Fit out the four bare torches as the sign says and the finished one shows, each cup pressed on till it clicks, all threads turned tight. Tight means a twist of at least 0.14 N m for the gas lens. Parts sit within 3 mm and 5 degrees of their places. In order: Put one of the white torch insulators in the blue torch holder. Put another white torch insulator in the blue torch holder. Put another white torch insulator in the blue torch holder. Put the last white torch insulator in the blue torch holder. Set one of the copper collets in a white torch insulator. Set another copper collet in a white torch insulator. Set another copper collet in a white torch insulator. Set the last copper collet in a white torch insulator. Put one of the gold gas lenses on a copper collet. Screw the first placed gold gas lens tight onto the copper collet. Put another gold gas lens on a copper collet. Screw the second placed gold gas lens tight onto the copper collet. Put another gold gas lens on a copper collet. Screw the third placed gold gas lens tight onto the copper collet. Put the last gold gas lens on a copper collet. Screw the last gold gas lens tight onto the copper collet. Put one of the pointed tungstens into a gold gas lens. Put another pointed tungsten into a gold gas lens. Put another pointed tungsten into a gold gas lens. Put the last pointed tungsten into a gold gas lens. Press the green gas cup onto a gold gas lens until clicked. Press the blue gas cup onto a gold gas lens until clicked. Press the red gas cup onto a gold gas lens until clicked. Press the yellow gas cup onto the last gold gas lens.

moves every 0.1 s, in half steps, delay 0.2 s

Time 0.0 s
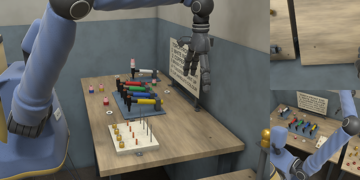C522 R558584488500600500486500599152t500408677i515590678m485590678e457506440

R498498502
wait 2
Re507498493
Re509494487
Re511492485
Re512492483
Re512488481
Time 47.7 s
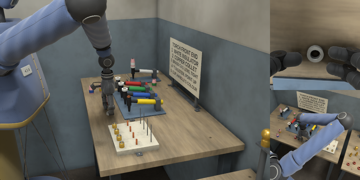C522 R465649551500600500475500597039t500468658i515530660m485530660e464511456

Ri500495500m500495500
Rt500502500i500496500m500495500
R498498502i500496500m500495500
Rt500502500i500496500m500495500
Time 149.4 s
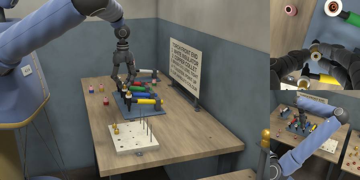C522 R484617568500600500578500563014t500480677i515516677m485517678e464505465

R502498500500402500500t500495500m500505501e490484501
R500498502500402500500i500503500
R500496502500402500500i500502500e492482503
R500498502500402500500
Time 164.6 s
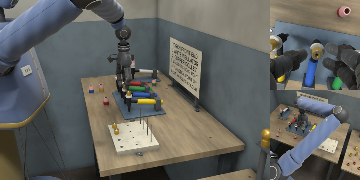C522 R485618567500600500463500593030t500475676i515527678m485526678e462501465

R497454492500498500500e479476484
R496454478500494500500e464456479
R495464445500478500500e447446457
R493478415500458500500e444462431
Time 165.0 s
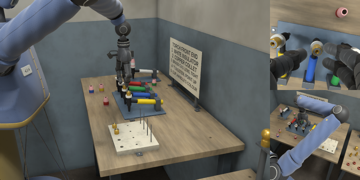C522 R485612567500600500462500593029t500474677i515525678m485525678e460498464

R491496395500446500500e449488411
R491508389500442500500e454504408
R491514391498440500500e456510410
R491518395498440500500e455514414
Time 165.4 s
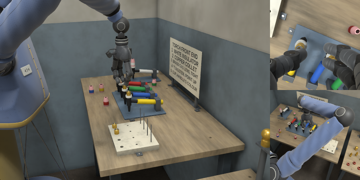C522 R484608547500600501435500576028t500474677i515525678m485525678e445490446

R489522395498440500500e455520416
R489526395498440500500
R491530395498440500500e461544412
R493536397498442500500e461548414
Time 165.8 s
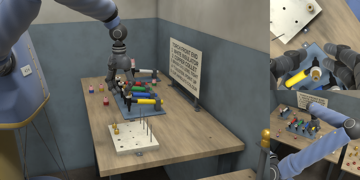C522 R482613524500600501408500540028t500474677i515525678m485525678e435494427

R490544405498446500500e462544424
R491546415498452500500e467540437
R493542441498470500500e480536456
R495536467e494528475
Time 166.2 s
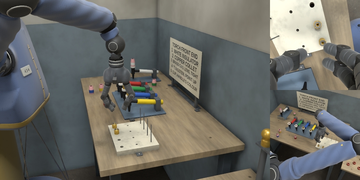C522 R480622502500600501400500500028t500474677i515525678m485525678e426503411

R497522488
hold
hold
hold
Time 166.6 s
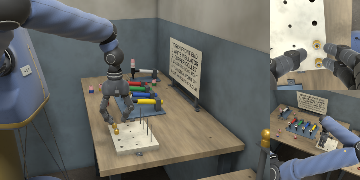C522 R480629495500600501400500491028t500474677i515525678m485525678e426507407

hold
R500512502
R500526502
R498536502
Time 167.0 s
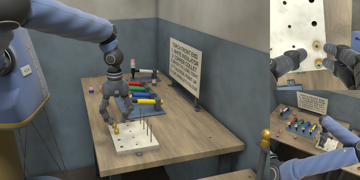C522 R479629495500600500400500491028t500474677i515525678m485525678e426507407

R498538502t500505500i500496500m500496500
R498534502t500506500i500495500m500495500
R498526502t500506500i500495500m500495500
Rt500506500i500495500m500495500e504506500
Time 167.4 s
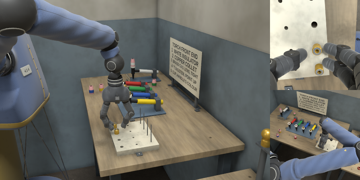C522 R480636495500600500400500491027t500475677i515524678m485525678e429511407

R498502502t500506500i500495500m500495500
R498496504t500506500i500495500m500495500
Rt500506500i500495500m500495500
R498496502500498500500t500500499i500500499m500495500
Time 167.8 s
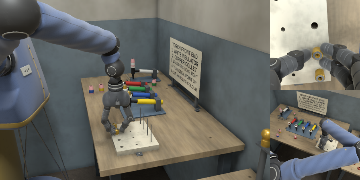C522 R480640495500600500400500491012t500483677i515518678m485518678e430512408

R498498502t500506497i500495498m500496498
Rt500512494i500491496m500493496
Rm500494497
Rt500511496
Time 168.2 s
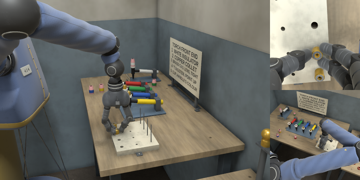C522 R480640495500600500400500490010t500483677i515517678m485515679e430512408

hold
hold
R500482502m500493497
R500464502
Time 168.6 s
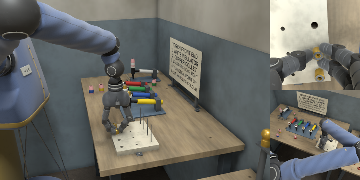C522 R480640495500600500400500490008t500486676i515516678m485516678e430512408

R497450506
R497444512498498500500
R497446532498482500500e498466522
R498452552500462500500t500511495i500490496m500492497e509462535
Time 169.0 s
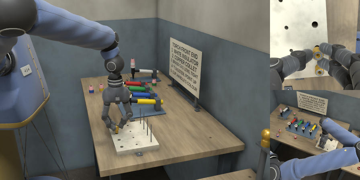C522 R480634495500600500400500490008t500486676i515516678m485515677e428510407

R499458564500446500500t500512495i500489496m500491497e517466542
R496464566500436500500t500514494i500488496m500490497e520470544
R496470568500432500500e522472546
R496470570500432500500m500490496e522470548
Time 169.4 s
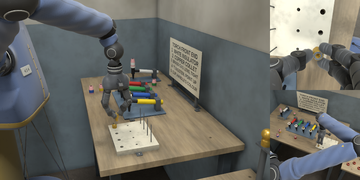C522 R480624504501600500406501466007t500486676i515516678m485515677e430501415

R496472570502432500500e522474550
R496472572502432502500e522474550
R496474572500432500500e522476552
R496476572500432500500e521478554
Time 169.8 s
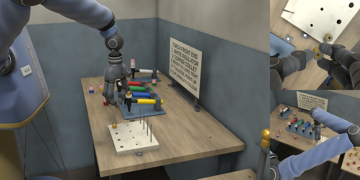C522 R479618521500600500439500421007t500486676i515516678m485515678e436492430

R496478572502432500500e517478554
R498478572502432500500e517478554
R496480570502432500500e515480556
R496480572502432500500
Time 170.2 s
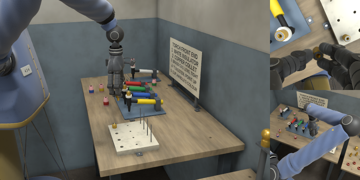C522 R479613536501600500486500401007t500486676i515516678m485515678e440486443

R498480572500432500500
R496480574500430500500
R496480574500430500500e511478563
R496482572502432500500e507478563
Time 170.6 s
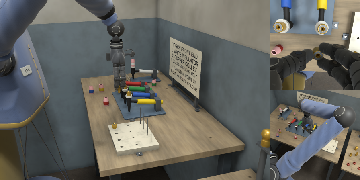C522 R479610549500600500530500405007t500486676i515516678m485515678e443482453

R496482572502432500500e505480563
R498484574502432500500e507484563
R496486574500432500500e506486567
R496488574500434500500e504486567
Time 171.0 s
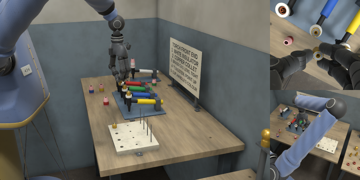C522 R478606564500600500573500432007t500486676i515516678m485515678e444477468

R495490576502444500500e504488567
R496490574502458500500e507494563
R497498560500476500500e512502551
R498506544t500511496i500489496m500492497e513508535
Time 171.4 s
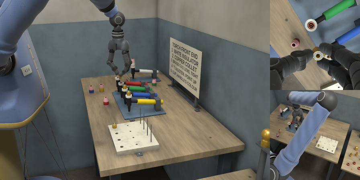C522 R478604580500600500596500473007t500486676i515516678m485515678e445473483

R498504524t500509497i500491497m500494498
hold
hold
hold
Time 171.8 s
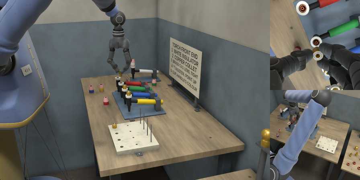C522 R478605590500600500599500483007t500486677i515516678m485515678e446473492

R496516506502500498500
R495534508502500496500
R496540506500500496500
R498536504500500496500
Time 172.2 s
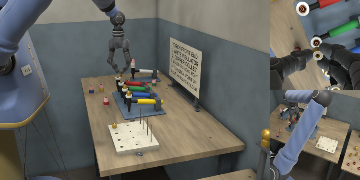C522 R478606590500600501599500483007t500486677i515516678m485515678e447474492

R496532502
R496526500
R498518500
R500512502
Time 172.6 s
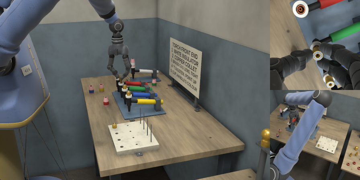C522 R477615590503600501599498483007t500486677i515516678m485515678e452478494

hold
hold
Rt500511495i500490496m500493497
Rt500510495i500491496
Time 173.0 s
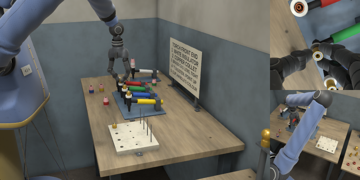C522 R477617590503600501598498483007t500486677i515516678m485515678e453479494

R498500502500502500500t500512495i500489496m500491497
R500498502500512502500t500513494i500488495m500490496
R502496502499526506500
R502496504500556504500t500511495i500490496m500492497e514518497
R502496504500584502500t500514494i500489496m500491497
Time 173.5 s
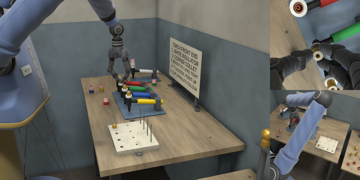C522 R477617590502600501598498479007t500486676i515516678m485515677e453480494

R502496504500598500500
R502496502500602500500e521528490
R502496502498602500500
R500496502498602500500
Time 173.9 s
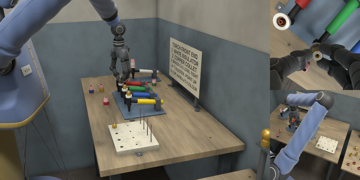C522 R478617591500600501567501425007t500485677i515515677m485514677e458486491

R500496502498602498500
R500496500500600498500e517526491
R500496500500600500500
R498496500500602500500
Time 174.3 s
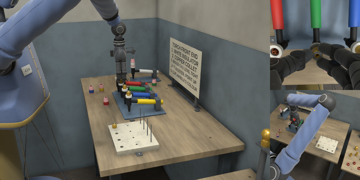C522 R479617591500600500507500400007t500485677i515515677m485514677e461490490

R498496500498602500500e516528495
R498498500498602500500
R496496500498600500500
R496496498500600500500e515526493
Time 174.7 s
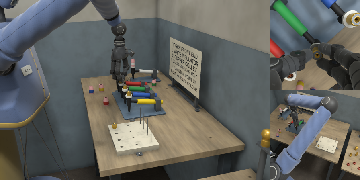C522 R479617591500600500431500428007t500485677i515515677m485514677e465497487

R496498500500602500500
R494496499498602500500
R494496499498600500500e514526495
R494498499500600500500
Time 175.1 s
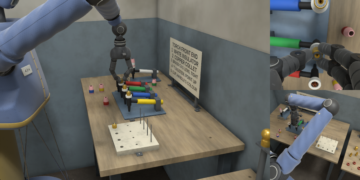C522 R480617590500600500401501485007t500485677i515514677m485514677e467501486

R494496501500600500500e513524493
R494496501500600500500
R492498503498598500500
R492498503500592502500e510524497
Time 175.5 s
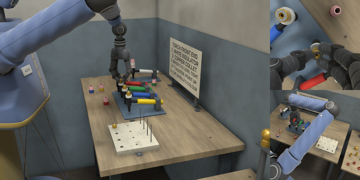C522 R480617590500600500422500563007t500485677i515514677m485514677e471508484

R494496503500590500500e498500498
R494496503500590500500e492484501
R494496505500592500500e498494500
R494498505500594500500
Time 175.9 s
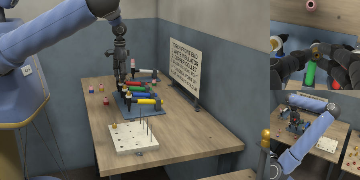C522 R479617589500600500480500598007t500485677i515514677m485513677e471508484

R494498505500592500500
R496496506500590500500t500512495i500493497m500494498e502508496
R496496506500590500500t500505498i500497499m500498499e498498498
R496496506500592500500t500499500i500501500m500501500
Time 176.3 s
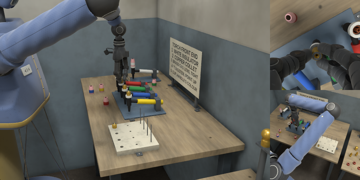C522 R478618589500600500546500589007t500484677i515514677m485513677e472510484

R497498506500538500500t500498500i500502500m500502500
R498498504500462500500t500497500i500503500m500503500e496492500
R498496502500416500500t500496500i500504500m500504500
R498496502500402500500t500491499i500509500m500510500e490480499
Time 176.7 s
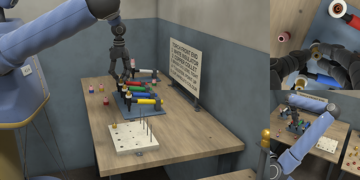C522 R478618590499600500577500564011t500482677i515515678m485515678e472510484

R500498502500402500500i500507500
R502500500500402500500t500495499m500506500e490478501
R502498500500402500500t500499500
R500496502500402500500t500501500e488478503
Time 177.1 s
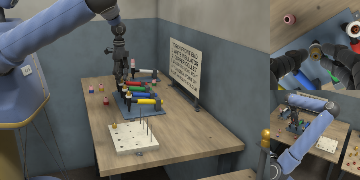C522 R478617590500600500517500599027t500474676i515523678m485524678e469505485

R498498504500402500500
R500498504500402502500e487478507
R500498502500402502500
R500498504500402500500
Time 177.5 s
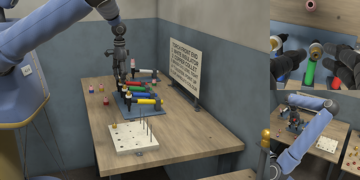C522 R479617590500600500447500585028t500474676i515524678m485525678e466500486

R498498504500402500500e487476507
R498498504500402500500
R498496504500404500500e485474507
R498498504502404500500
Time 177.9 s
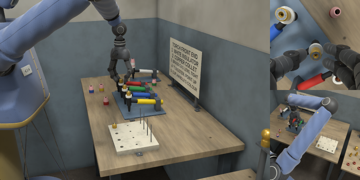C522 R479618590500600499407500536028t500474676i515524678m485525678e464496488

R500498504502402500500e483476507
R498498502500402500500
R496496504500402500500
R497498506500400500500e483476511
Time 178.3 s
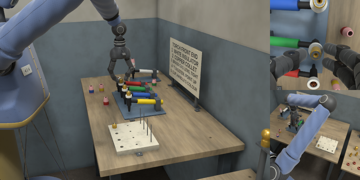C522 R479618590500600500406500466028t500474676i515524678m485525678e461490490

R498498504500398500500
R496498504500398500500e481474510
R496496502502398500500
R496498500500398500500e479474510
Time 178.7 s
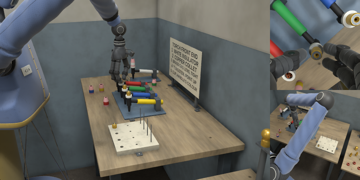C522 R479617591500600500463500407028t500474676i515524678m485525678e456483494

R496498502500398500500t500501500i500499500m500499500
R496498502500398500500t500504500i500496500m500496500e479474516
R496498502500398500500
R496498500500398500500t500504500i500496500m500496500
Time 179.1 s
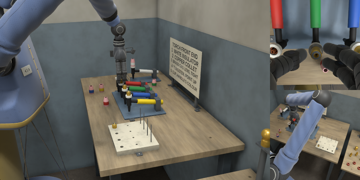C522 R478617591500600500537500407027t500474676i515524678m485524678e451477497

R498498500500398502500t500504500i500496500m500496500e479476516
R498498500500398502500t500504500i500496500m500496500
R498496500502398500500t500504500i500496500m500496500
R498498500502408500500t500504500i500496500m500496500e479480516
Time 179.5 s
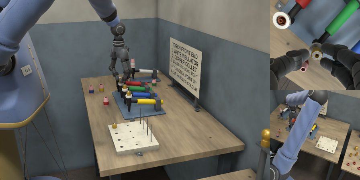C522 R478618590500600500586500449019t500479676i515519678m485520678e447473500

R498498500500444500500t500504500i500496500m500496500
Rt500499500i500501500m500496500
Rt500503499i500498499m500498499
Rt500508497i500494498m500494498
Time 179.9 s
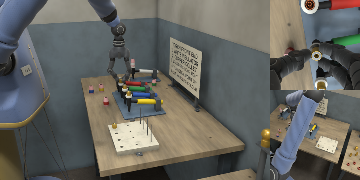C522 R478617590500600500600500510011t500483677i515516678m485516678e442468504

R498498502500510500500m500495498
R498496502500546500500t500509496i500494498m500494498
R500496504500582500500t500509496m500494497
R500498504500600500500t500511496i500492497m500492497
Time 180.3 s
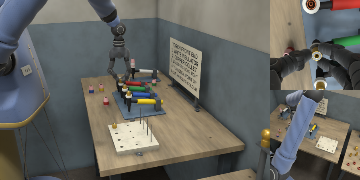C522 R478617590500600500600500503009t500484676i515515678m485515678e443469502

R500496504498602500500t500512495i500491497m500491497e526526482
R500496504498602498500t500514494i500490496m500491497
R500496502498602498500
R500498502500602500500e526528482
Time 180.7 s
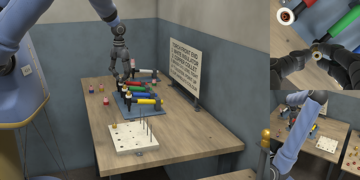C522 R478617591500600500577501436008t500484676i515514677m485514677e449475498

R500498502500602500500
R500496502498604500500
R500496502498604500500
R500498500500602498500e521528486
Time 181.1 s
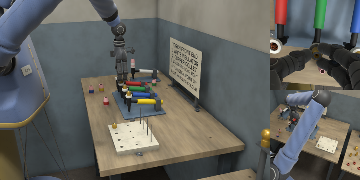C522 R479618591500600501512501401007t500484676i515514677m485514677e454481494

R498496500500602498500
R498496500498602500500
R498498500498600500500e521530492
R498498500500598500500
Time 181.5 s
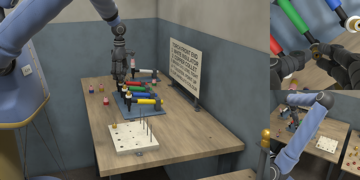C522 R479617591501600500448501415007t500484676i515513677m485513677e457485492

R496496500500598500500e519528490
R496496500498598500500
R496498500498598500500e517526493
R496498500500598500500
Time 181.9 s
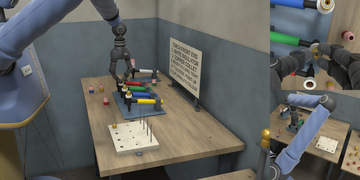C522 R479617590500600500404500472007t500484676i515513677m485513677e461491489

R496496502500598500500e517528489
R496498502500598500500
R494498501498596500500e515524493
R494498501498596500500
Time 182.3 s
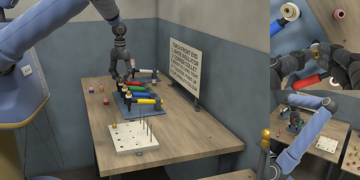C522 R479618590500600500414500551007t500484676i515513677m485514677e466498486

R494498501498598500500
R496498504500598500500e515526491
R496498504500598500500
R494496503500598500500
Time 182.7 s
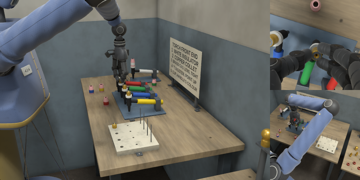C522 R479618589500600500469500595007t500484676i515513677m485514677e468504485

R496498504500598500500e513526493
R496498504500598500500t500512495i500493497m500492497
R496496504498598500500t500505498i500497499m500497499
R496498506500598500500t500499500i500501500m500501500e510524497
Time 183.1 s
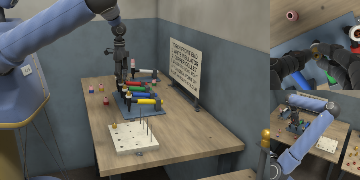C522 R479618589499600500532500595007t500484676i515513677m485514677e470507484

R498498504500554500500t500498500i500502500m500502500
R498498502500476500500t500497500i500503500m500503500
R500498502500422500500t500496500i500504500m500504500
R500498502500404500500t500492500i500509500m500509500e490478503
